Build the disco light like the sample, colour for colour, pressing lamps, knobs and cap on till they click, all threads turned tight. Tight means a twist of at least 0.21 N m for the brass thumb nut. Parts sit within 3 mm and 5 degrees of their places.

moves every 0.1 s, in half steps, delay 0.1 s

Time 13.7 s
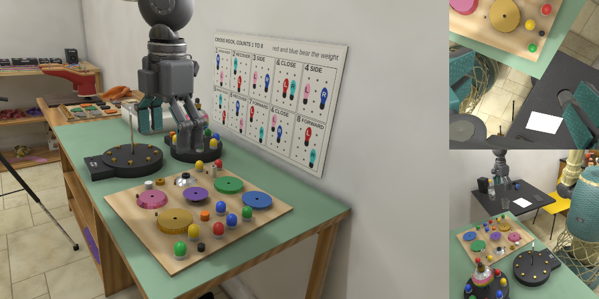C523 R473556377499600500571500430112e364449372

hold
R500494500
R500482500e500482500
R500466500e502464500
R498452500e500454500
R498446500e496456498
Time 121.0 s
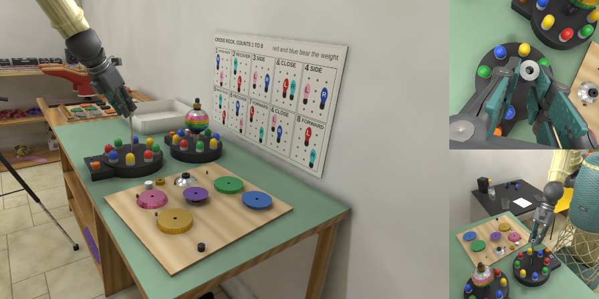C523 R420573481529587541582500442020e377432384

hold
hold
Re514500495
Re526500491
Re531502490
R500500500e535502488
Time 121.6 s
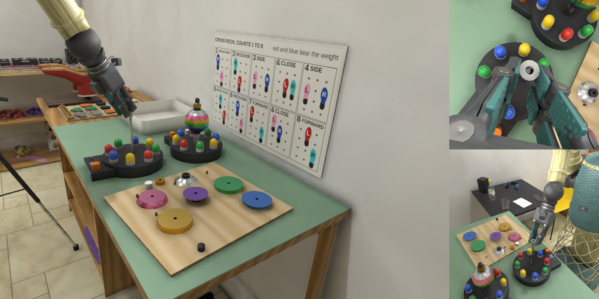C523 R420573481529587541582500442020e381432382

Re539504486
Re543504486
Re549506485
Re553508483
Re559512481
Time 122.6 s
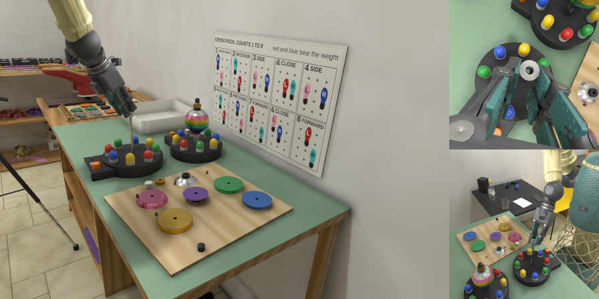C523 R420573481529586541582500442020e412439372

R500568500e512522547
R500596500e492524576
R498604500e502534582
R498602498
R500602496
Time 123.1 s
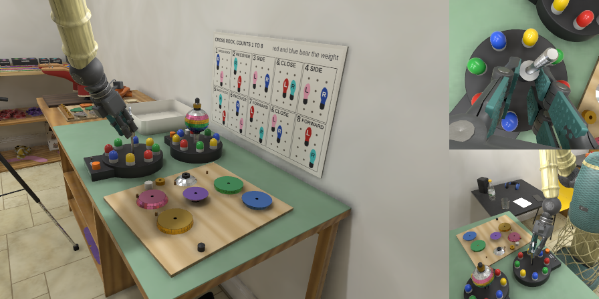C523 R420598481529586541582500442020e416448389

R500580498
R500544498
R500514498500500500500
hold
hold
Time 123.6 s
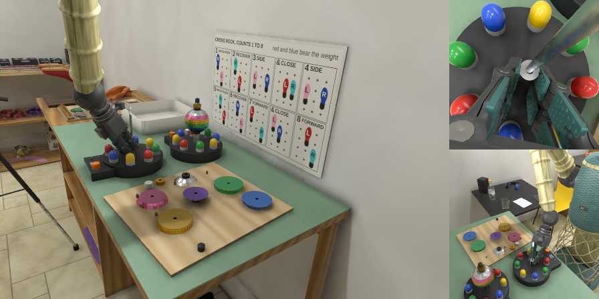C523 R420607481529586542582500443019e425457395

R500502498498500502517
hold
R500500500
hold
R500492500
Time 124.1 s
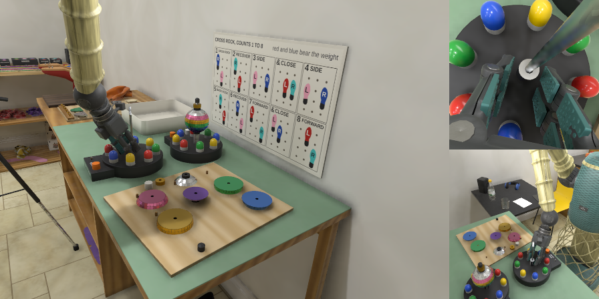C523 R420607481528587541582500443037e424457395

R500468500
R500440500
R498410500
R498392502
R498386502e456444424
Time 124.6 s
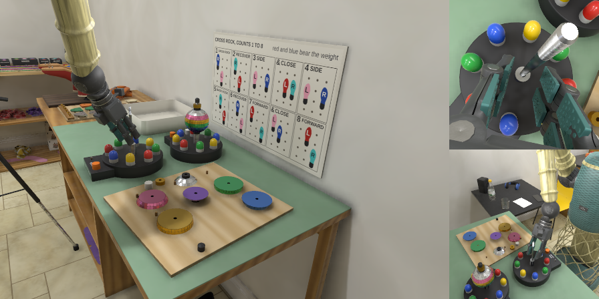C523 R420587481529587541582500443037e412444386

R500388500500500500506e499464412
R506388496e527478405
R510394493500500500512e537488406
R523418477e541496410
R540446462500500500510e540502416
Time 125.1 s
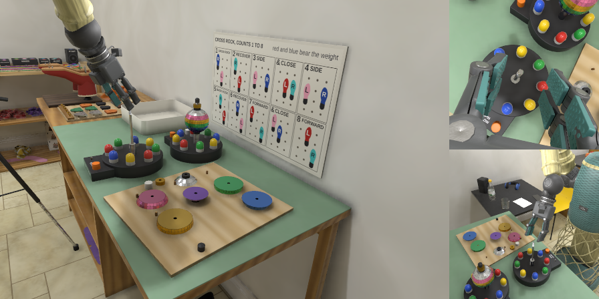C523 R422562479529587541582500443053e416438361

R559486445e538506428
R567520435500500500510e535510442
R568546433e532514456
R567558435500500498510e532516466
R568562433e532516472
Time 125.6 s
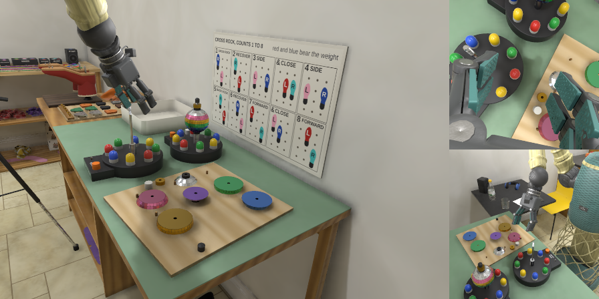C523 R441569460529586541582500443082e426441345

R568560433500502500508e532516472
R566560433e536522472
R566562433e542528468
R568562433e546534464
R568560433e550540457
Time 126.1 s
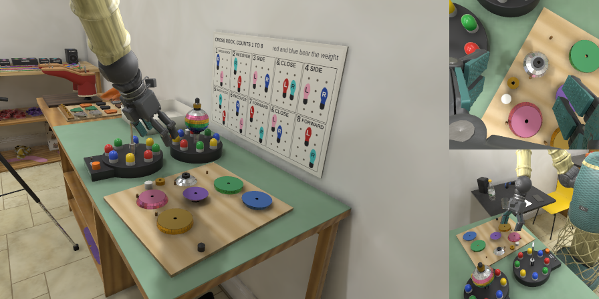C523 R459585442528586542582501443090e437448336

R566560433498500498500e555546451
R566562433
R563566437
R557566445
R540554460
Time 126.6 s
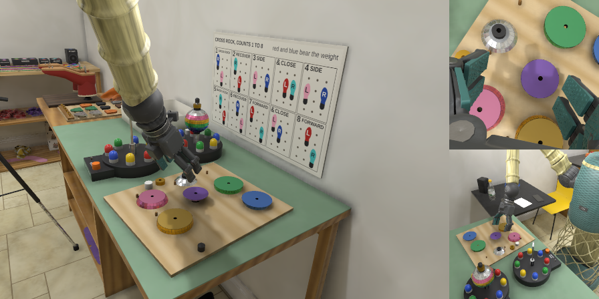C523 R474601427528587541582500443090e452463322

R523536475
R509516490
hold
hold
R500498500
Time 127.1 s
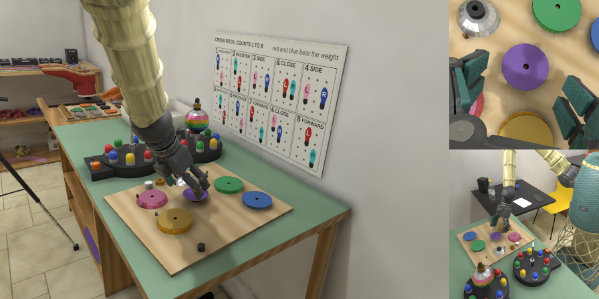C523 R477606424529587541582500443090e456468319

R502504502
R509522515
R517538525
R519544525
R513536517
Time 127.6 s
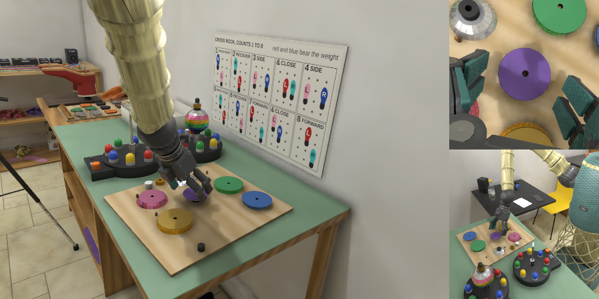C523 R481614428529587541582500443090e462474323

R505520510
R502510506
R502504504
hold
hold
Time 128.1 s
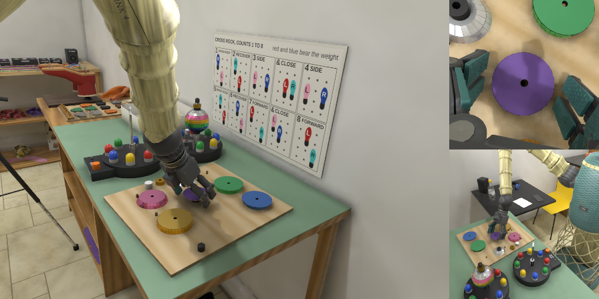C523 R481616429529587541582500443090e465478324

R498498500500500500460
R498498500500500500460
R498500500500500500460
R498500500500500500460
R500496502500500500490e494490508
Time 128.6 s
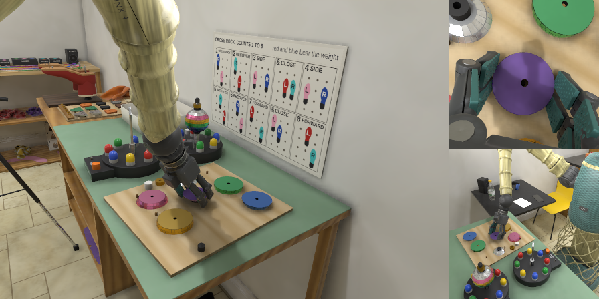C523 R481616429529586541582500443069e465478324

R500484502500500500490e483476511
R498468502500500500490e476464507
R496458502e470458504
R496454504
R489442511
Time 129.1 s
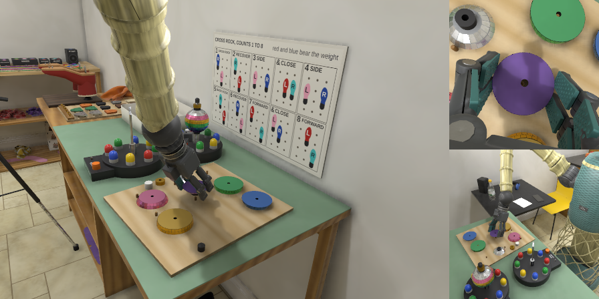C523 R481606430529586541582500443069e458469325

R479426521
R462418532
R450422543
R441434553
R435444557
